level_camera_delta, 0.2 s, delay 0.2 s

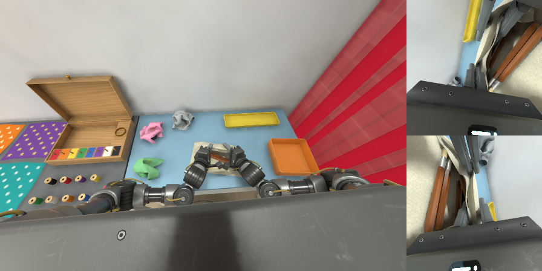R 115 636 338, -43 38 82, -3 -91 41, 23. L 39 623 336, 35 37 86, 3 91 -41, 2. Base. Head -5 57. Camera 688, 0 84 54, 100 0 0

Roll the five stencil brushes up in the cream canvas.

R499510511474500498500 L498497515473501498501 B500500500 E501500
